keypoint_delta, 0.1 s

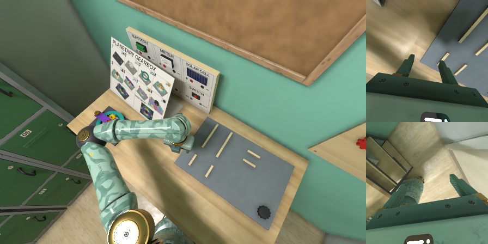R 497 589 -454, 0 100 0, 46 0 -89, 110. L -41 684 215, -1 100 -1, 96 1 -28, 62. Camera 776, -4 89 45, 100 4 0

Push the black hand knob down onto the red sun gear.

R500500500500500500500501500 L550502473505499510500500489
